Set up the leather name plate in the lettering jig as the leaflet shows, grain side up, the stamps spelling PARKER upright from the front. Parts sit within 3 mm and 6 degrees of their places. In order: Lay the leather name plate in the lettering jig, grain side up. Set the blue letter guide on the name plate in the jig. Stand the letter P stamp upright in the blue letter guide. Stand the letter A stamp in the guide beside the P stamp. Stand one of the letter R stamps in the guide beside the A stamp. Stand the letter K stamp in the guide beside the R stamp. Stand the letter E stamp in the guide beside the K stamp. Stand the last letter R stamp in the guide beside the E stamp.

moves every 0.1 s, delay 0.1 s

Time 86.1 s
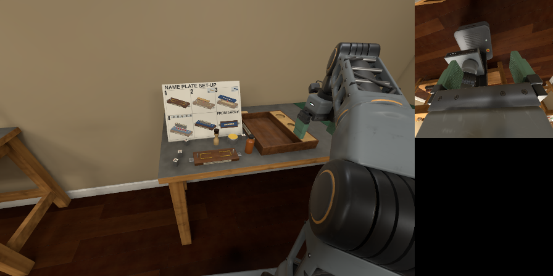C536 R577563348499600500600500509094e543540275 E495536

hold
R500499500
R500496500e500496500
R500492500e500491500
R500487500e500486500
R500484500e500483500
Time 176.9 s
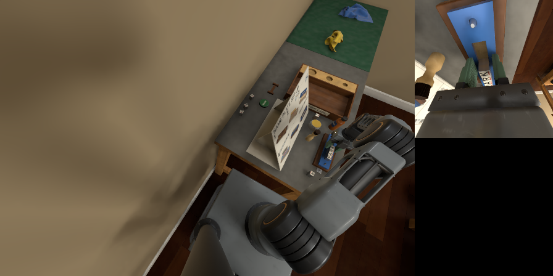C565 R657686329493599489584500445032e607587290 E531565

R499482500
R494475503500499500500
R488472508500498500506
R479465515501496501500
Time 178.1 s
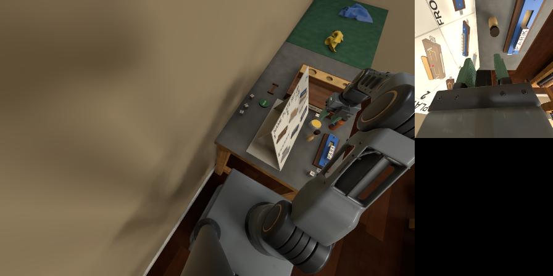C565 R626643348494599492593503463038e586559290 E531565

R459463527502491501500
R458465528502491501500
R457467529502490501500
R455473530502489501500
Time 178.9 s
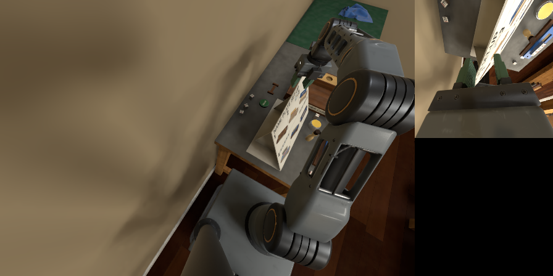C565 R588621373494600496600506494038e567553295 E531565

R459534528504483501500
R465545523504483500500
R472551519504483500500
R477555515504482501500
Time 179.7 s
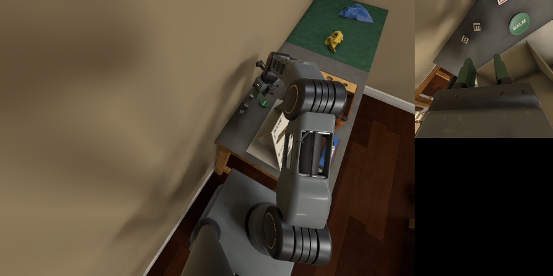C565 R563660389493600504589505545038e557572310 E531565

R489551506505481499500
R493538504504486499500
R496525502503491500500
R499513501
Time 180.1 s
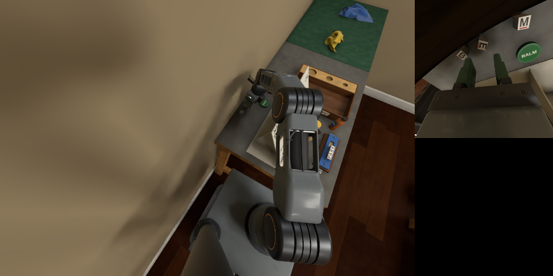C565 R558679392492599508576501565038e555584316 E531565

hold
hold
hold
R499506503
R498513505500501500500
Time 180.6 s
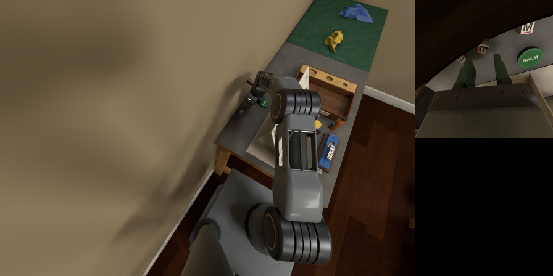C565 R558681392492599509574500567038e555586316 E531565

R498518504
R499518502500501500474
R500516500
R500513499
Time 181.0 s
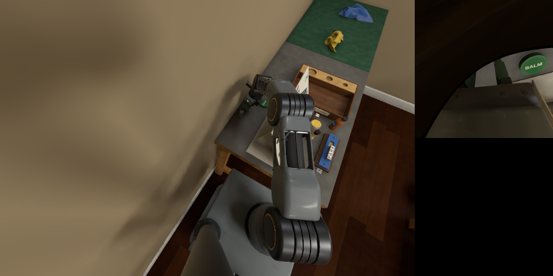C565 R557687394492599509575500566038e555592318 E531565

hold
R500503499
R500502500
hold
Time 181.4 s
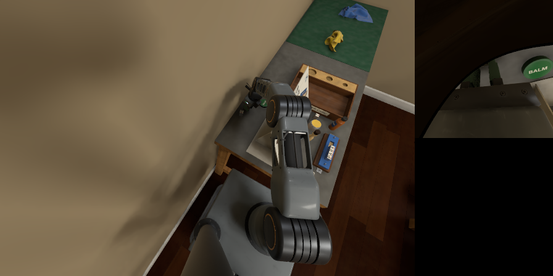C565 R557690394492599509575500566019e555594319 E531565

R500502500500500500492
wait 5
R501494500500502500500
R503485499500505500500
R506471498499514501500
R510461496497523502500
R514452495496530503500
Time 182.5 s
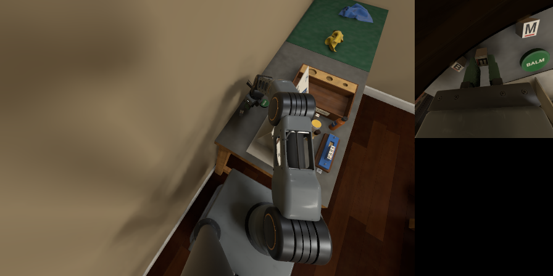C565 R558684393492599509581501558019e556589317 E531565

R517446494496535504500
R518445493496537504500
R519446493495538503500
R520446494495538503500
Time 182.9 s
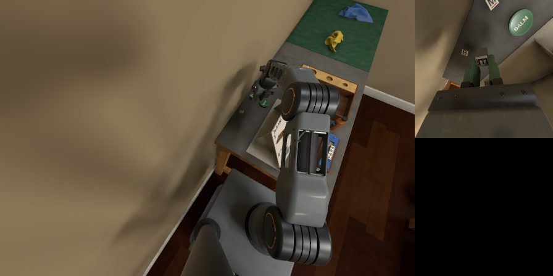C565 R565663391491599508599508514019e559575312 E531565

R520447494495537503500
R522447493495537503500
R524449492495538503500
R527451492495538503500
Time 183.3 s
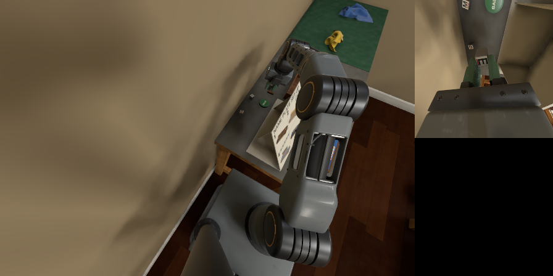C565 R573640388490599506591511459019e562565306 E531565

R530455491495537503500
R535461490495537502500
R540468487495537502500
R545482484495537502500
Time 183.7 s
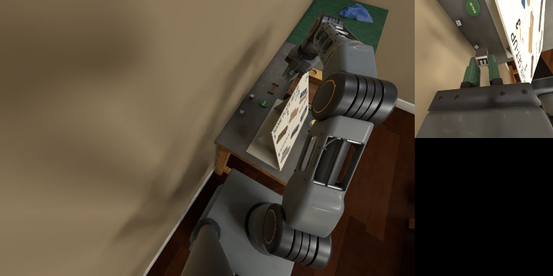C565 R586621384489599504555510417019e567561301 E531565

R549495481495537502500
R549511478494537502500
R548522477494537501500
R544531476494537501500
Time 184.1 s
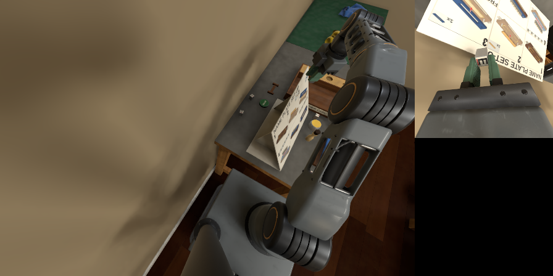C565 R606618376487599503504503400019e576561298 E531565

R541534475494537501500
R538537475494537501500
R535537476494537500500
R533537476494536500500
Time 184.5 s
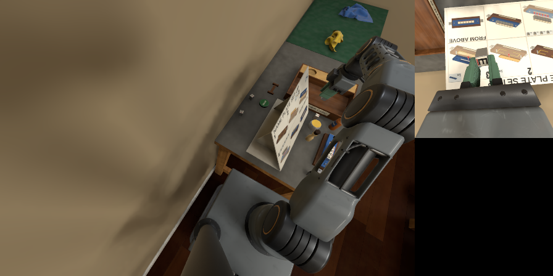C565 R624632366486599501451494413019e585565296 E531565

R533537475494537500500
R532537475494537500500
R531539475493537500500
R529538476493536500500
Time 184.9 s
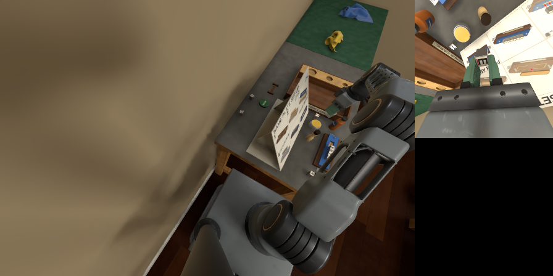C565 R638648355485599500413487452019e594571295 E531565

R529538477494536500500
R528538476494537499500
R527538477493536499500
R526537478493535499500
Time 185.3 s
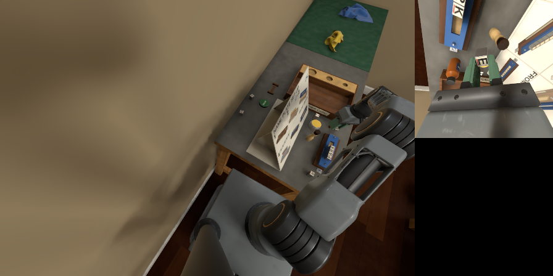C565 R650665345484599498401484505019e602581293 E531565

R524534480494532499500
R517526485496524499500
R510517490497515500500
R505508495498507500500
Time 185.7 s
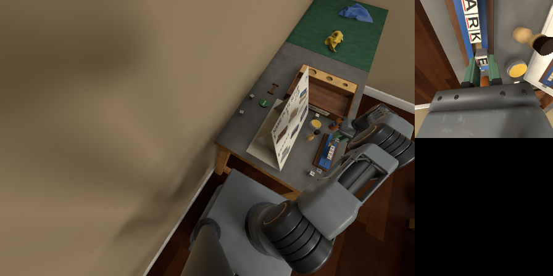C565 R660679337483599497414487549019e609594291 E531565

hold
hold
hold
hold
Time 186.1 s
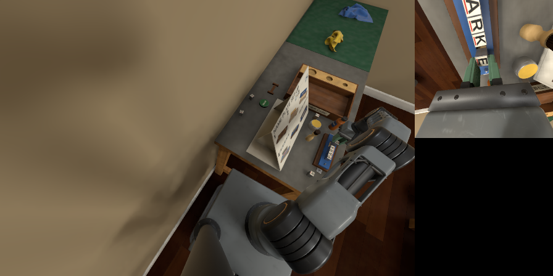C565 R661681336483598496417488554019e610596290 E531565

R498500499
R496501497
R496502496
R498503497
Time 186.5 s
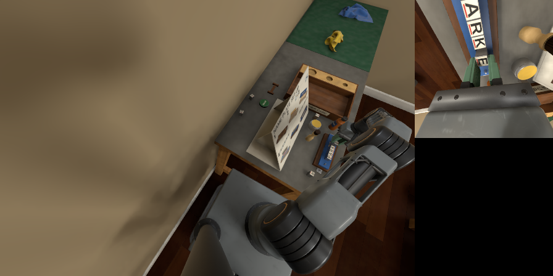C565 R660682335483598496417488554019e609595290 E531565

R500503498
R500503499
R501502499
R501501499500500499500
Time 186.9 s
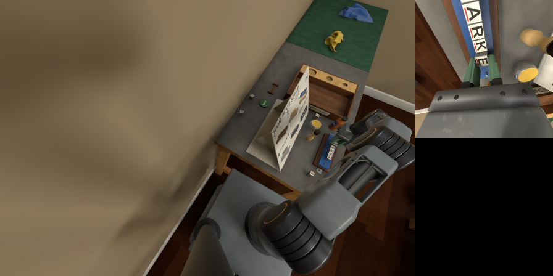C565 R660683334483598496417488554019e610594290 E531565

R500503499499500497500
R498503500497499494500
R497504500496499493500
R497504500495500493500
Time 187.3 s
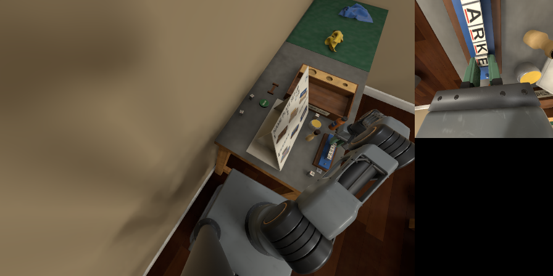C565 R660684334489599493416494554019e609593290 E531565

R498503499
hold
hold
R498501499500500501513
hold
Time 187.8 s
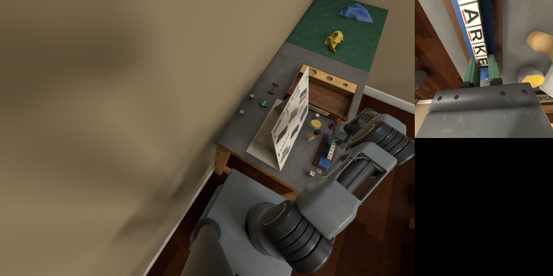C565 R660685334494599490416500554019e607592292 E531565

hold
hold
hold
hold
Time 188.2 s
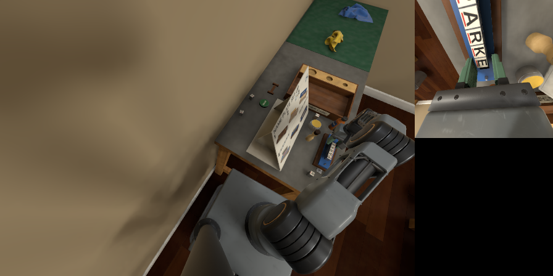C565 R659685334493599490416500554032e607592292 E531565

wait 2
R500491500
R500481499
R495474494501500500500
R487473487503501501506
